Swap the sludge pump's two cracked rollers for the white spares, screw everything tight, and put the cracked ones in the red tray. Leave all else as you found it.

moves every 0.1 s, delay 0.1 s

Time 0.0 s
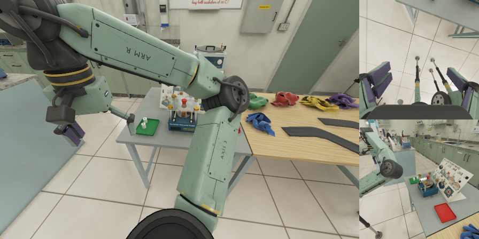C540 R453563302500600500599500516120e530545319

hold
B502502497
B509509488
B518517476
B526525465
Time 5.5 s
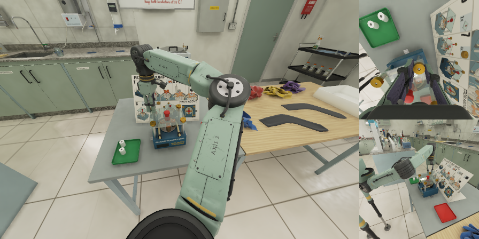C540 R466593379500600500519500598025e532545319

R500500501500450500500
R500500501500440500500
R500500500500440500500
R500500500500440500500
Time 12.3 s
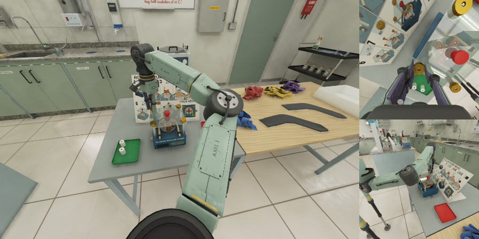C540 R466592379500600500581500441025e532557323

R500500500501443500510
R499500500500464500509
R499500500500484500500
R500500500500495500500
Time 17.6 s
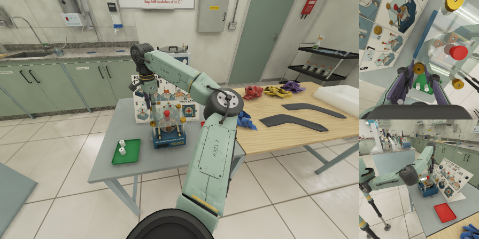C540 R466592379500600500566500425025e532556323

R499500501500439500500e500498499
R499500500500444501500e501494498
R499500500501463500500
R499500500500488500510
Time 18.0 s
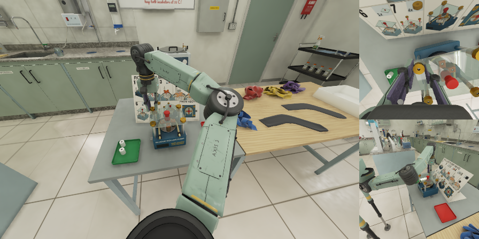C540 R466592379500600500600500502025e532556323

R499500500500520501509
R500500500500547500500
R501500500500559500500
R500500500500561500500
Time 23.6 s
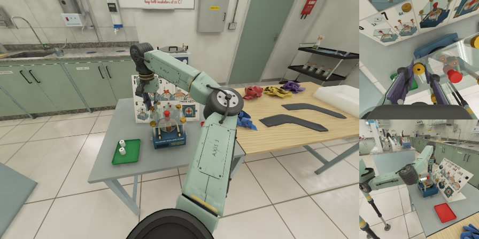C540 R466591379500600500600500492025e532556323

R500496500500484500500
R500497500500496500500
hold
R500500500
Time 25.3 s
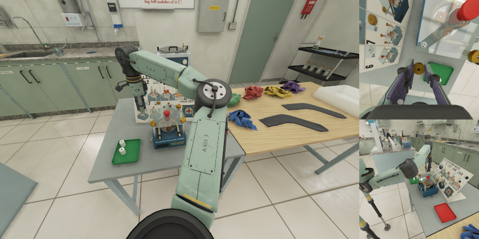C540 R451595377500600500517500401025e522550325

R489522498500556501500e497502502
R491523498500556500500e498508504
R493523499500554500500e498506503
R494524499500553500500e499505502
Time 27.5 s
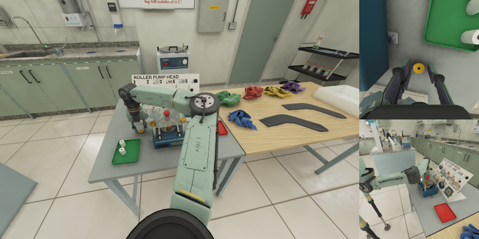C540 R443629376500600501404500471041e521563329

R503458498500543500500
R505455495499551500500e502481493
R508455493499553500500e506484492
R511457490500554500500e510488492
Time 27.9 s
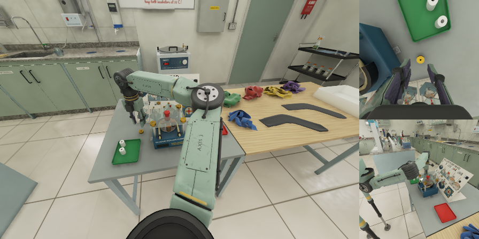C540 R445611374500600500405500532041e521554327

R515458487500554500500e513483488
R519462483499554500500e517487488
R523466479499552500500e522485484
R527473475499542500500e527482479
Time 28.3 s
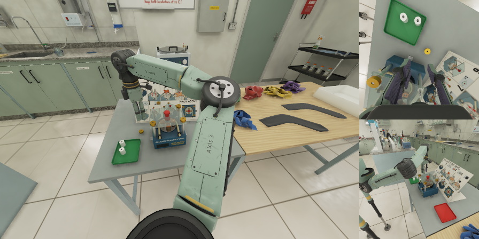C540 R453592367499600500464499593041e530546320

R532478471499532499500e532488477
R533487470499517499500e534503482
R532496472e534507482
R525505479e527506485
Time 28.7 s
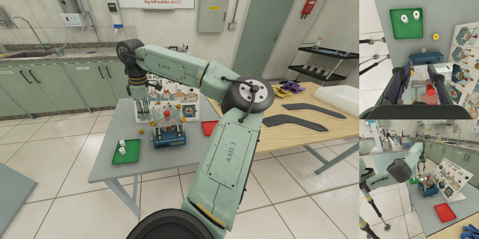C540 R467586354500600501494499600041e544544310

R515512487499499500500
R506516494
R502516498499500500478
R500511499
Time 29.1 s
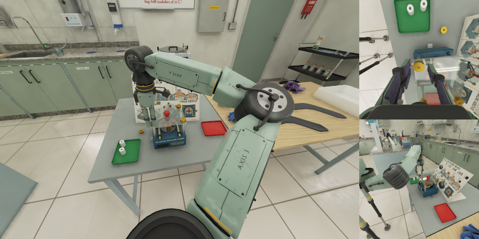C540 R471591350500600500494500600040e549547308

hold
R500500500
hold
hold
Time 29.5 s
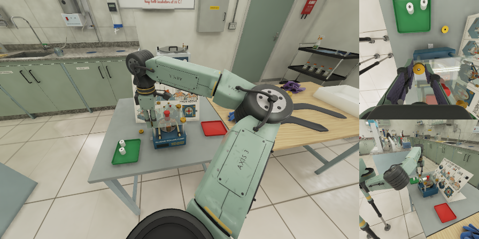C540 R471593350499600500494500600026e549547308

hold
R500500499500499500492
hold
hold
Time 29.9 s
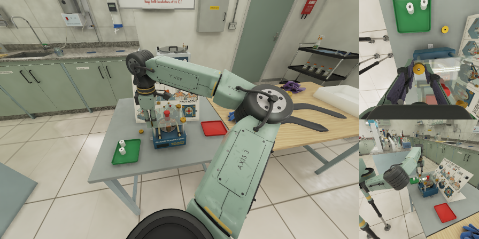C540 R470593350499600500494500600026e549547308

R501500499500475500500
R501500499500450500500
R501500499500440500500e499525513
R501500500500439500500e499516508
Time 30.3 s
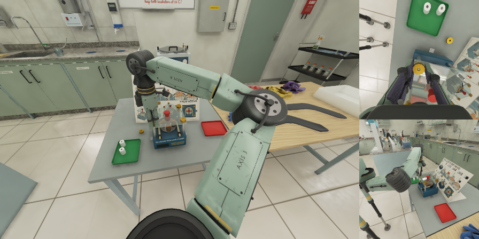C540 R471593350499600500440499580025e550554312

R501500500500439500500e500507503
R501500500500438500500e500498499
R501499500500439500500
R501499500501439500500e500500500
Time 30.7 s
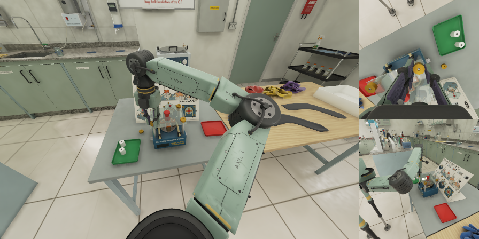C540 R471592350500600500400500504025e549556313

R501499500501438500500e501499499
R501499500500439500500e501496498
R501499501500440500500e499501501
R501499501500439500500e500498499
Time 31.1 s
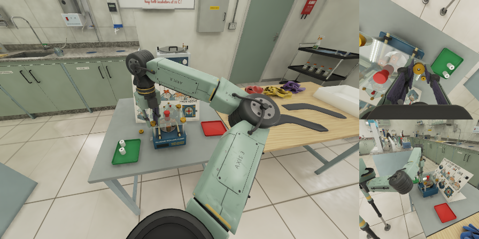C540 R471593350500600500435500424025e549555313

R501499501500438500500e500498499
R501499501500439500500e501499499
R500499501500439500500e500502501
R500499501500439501500e500502501
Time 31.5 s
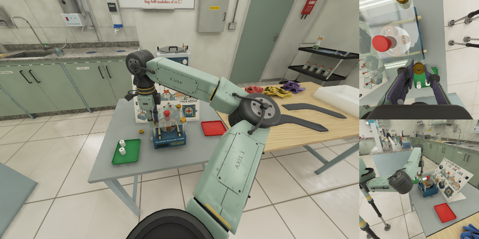C540 R471592350500600500518500402025e549555312

R500499501500438501500e501497498
R500499501500439500500e500500500
R500499500501440500500e500498499
R500499500500440500500e500502501
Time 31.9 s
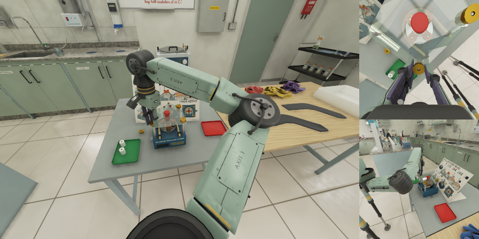C540 R471592350500600500588500453025e549555312

R500499500500438500500e501499499
R500499500500444500500e500503501
R500499500500462500500
R500499500500487500510
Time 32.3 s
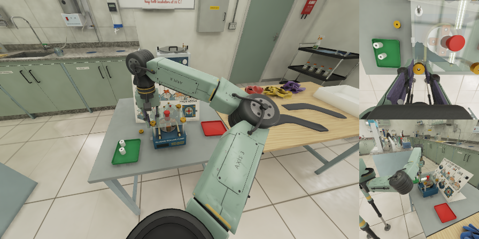C540 R471592350500600500596500528025e549556313

R500499500500520500500
R500499500500547500500
R500500500500558500500
R500500500500559501500e501475486
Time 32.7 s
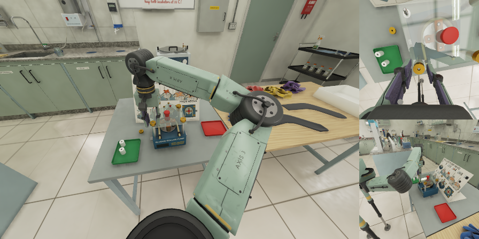C540 R471592350500600500597500475036e549551310

R500500500500561501500e501484491
R500500499500561500500e501492495
R500500500500560500500e500500500
R501500500500561500500e501505502
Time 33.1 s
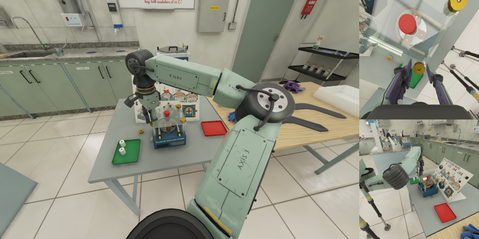C540 R471592350500600500540500408036e549546308

R500500500500560501500e501501500
R500500500500561500500e500500500
R500500500500560500500e499498499
R499500500500560500500e500500500
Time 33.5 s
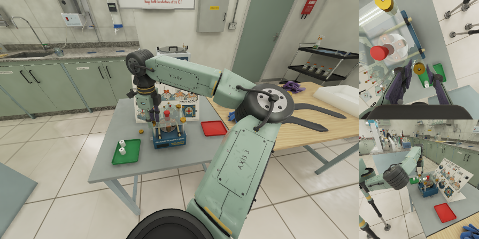C540 R471592350500600500454500411036e549546308

R500500500500561500500e500500500
R500500500500560500500e500500500
R500500500500561500500e501503501
R500500500500560500500e501501500
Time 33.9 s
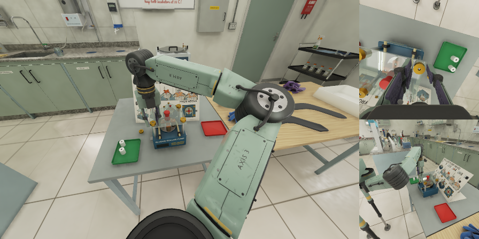C540 R471592350500600500402500482036e549547308

R500500500500560500500e500499500
R500500500500561500500e500500500
R500500500500561500500e500498499
R500500500500561500500e500500500
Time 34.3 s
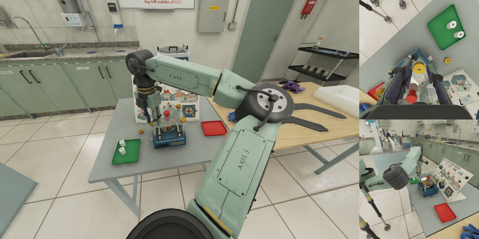C540 R471592350500600500424500565036e549546308

R500500500500561500500e500495497
R500500500500557500483e500499499
R500500500500537500500e500503502
R500500500500511500500
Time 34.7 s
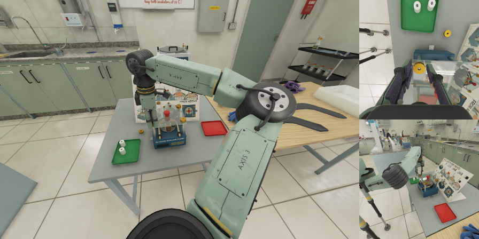C540 R471592350500600500490500599032e549546308

R500500500500479500500
R500500500500454500500
R500500500500442500500e499525513
R500500499500438500492e499522511
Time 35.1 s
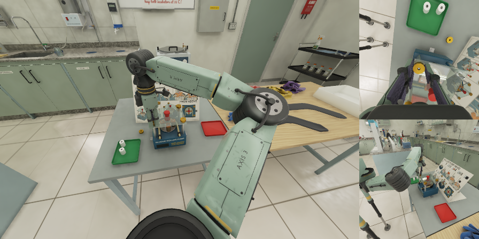C540 R471592350500600500440500580025e549553311

R500500499500439500500e499508504
R500500499500440500500e500498499
R500500499500439500500e500499500
R501500499500439500500e500500500
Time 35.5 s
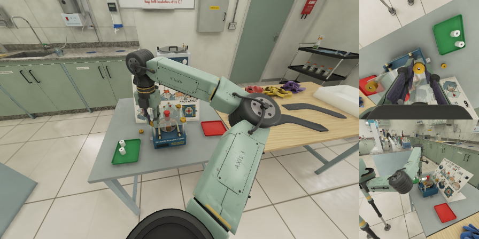C540 R471592351500600500400500504025e549555312

R501500499500438500500e500502501
R501500499500440500500e500497498
R501500499500439500500
R501500500500439500500e500499499
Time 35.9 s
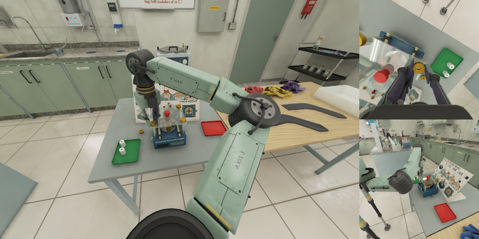C540 R471592350499600500435500424025e549556313

R501500500500440500504e500497499
R501500500500439500500e501496498
R501500500500440500500e500502501
R501500500500440500500e500501500
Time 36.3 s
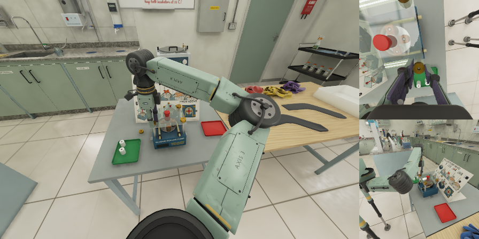C540 R471592350499600500520500402025e549555313

R501500501500440500500e501499499
R501500501500439500500e501499499
R501500501501440500500e501497498
R501500501501440500500e500501500
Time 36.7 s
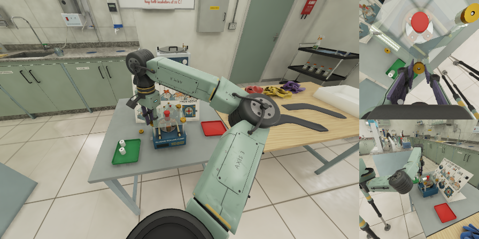C540 R471592350500600500588500453025e549555312

R500500501500438500500e500500500
R500500501500444500510e500501501
R500500501500462500500
R500500500500484500500
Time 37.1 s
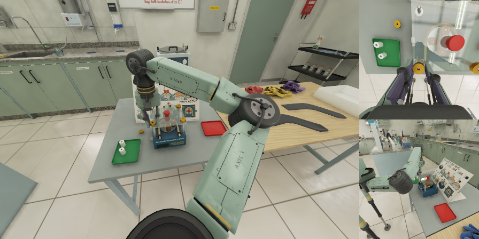C540 R471592350500600500596500528033e549556313

hold
R500500500500499500500
hold
hold
hold
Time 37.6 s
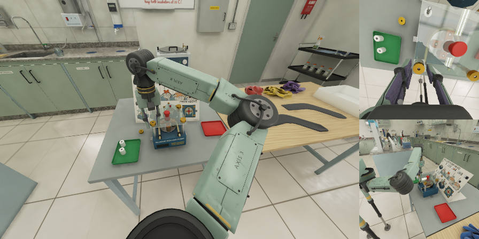C540 R471592350500600500595500532035e549556313

hold
hold
R500501500
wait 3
R500500500500525500500
R500500500500550500500
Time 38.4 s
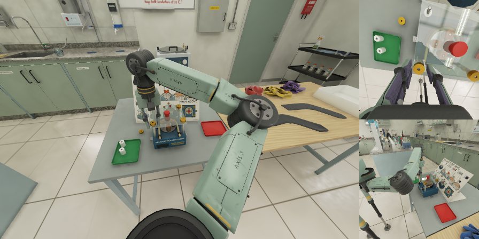C540 R471592350500600500596500528035e549555312

R500499500500560500500
R500500500500561500500
R500500500500561500500e500487492
R500500500500560500500e500494496
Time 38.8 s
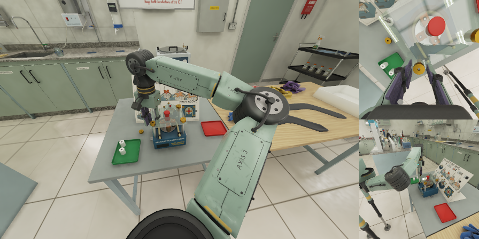C540 R471593350500600500583500444035e549547308

R500500500500561500500e501498498
R500500500500561500500e501504502
R500500500500559500500e501501500
R500500500500560500500e501501500
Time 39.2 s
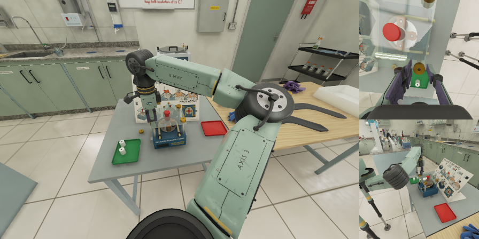C540 R471592350500600500507500400035e549547308

R500499500500560500500e501500499
R500500500500560500500e501499499
R500500500500560500500e501501500
R500500500500560500500e500501500
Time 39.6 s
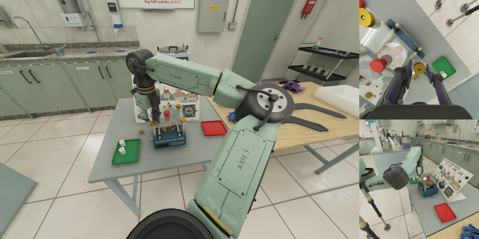C540 R471592350500600500426500432035e549547308

R500500500500560500500e500501500
R500500500500561500500e500501501
R500500500500560500500e500498499
R500500500500560500500e500500500
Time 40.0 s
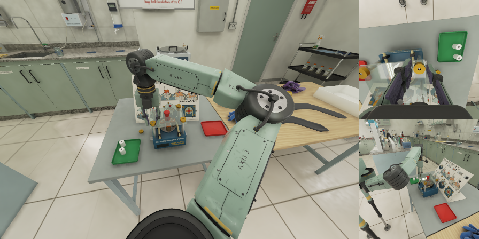C540 R471592350499600500401499515035e549547308

R500500500500560500500e499498499
R500500500500560500500e499500501
R500500500500561500500e500500500
R500500500500558500484e500500500
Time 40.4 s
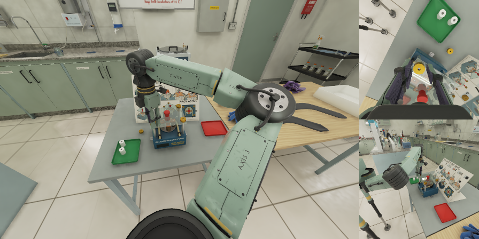C540 R471592350500600500449499586035e549547308

R500500500499538500500
R500500500499513500500
R500500500500479500500
R500500500500453500500
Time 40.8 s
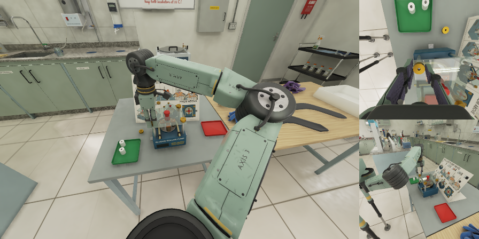C540 R471592351500600500488500599026e549547308

R500500499500441500500e500525513
R500500499500438500492
R500500499500440500500e500510505
R500500499500439500500e501503501
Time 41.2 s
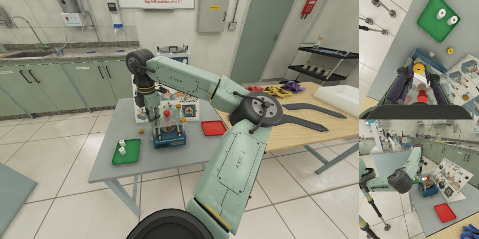C540 R471592350500600500417500555025e549555312

R501500499500440500500e501499499
R501500499500439500500e501502500
R501500499500438500500e501500499
R501500499500441500500e501497498
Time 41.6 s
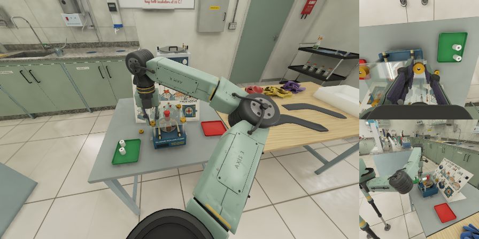C540 R471592350500600500405500470025e549555313

R501500500500439500500e501499499
R501500500500438500500e501497498
R501500500500440500500e501502500
R501500500500440500500e500500500
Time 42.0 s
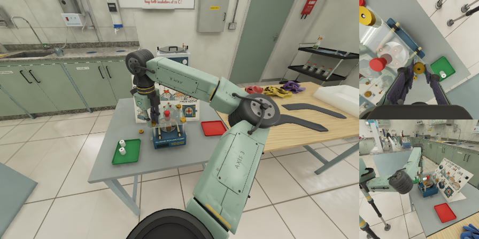C540 R470592350500600500464500407025e549555312

R501500500500439500500e500501500
R501500500500439500500e500497499
R501500501500439500500e500502501
R501500501500439500500e500500500
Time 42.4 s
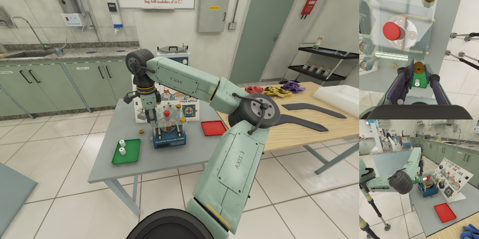C540 R471592350500600500551500414025e549556313

R501500501500440500500e500498499
R500500501500440500500e501499499
R500500501500440500500e500500500
R500500501500444500500e500500500
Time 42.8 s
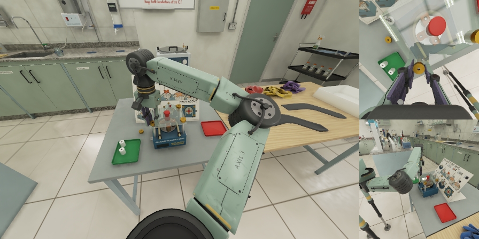C540 R471592350500600500599500486025e549555312

R500500501500462500500
R500500500500489500510
R500500500500521500500
R500500500500546500500
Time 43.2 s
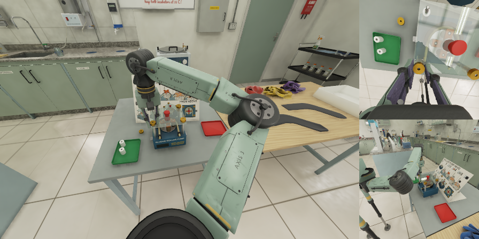C540 R471592350500600500597500525027e549554312

R500500500500558500500e501476487
R500500500500561500500e500478488
R500500500500561500500e500489494
R500500500500560500500e501499499
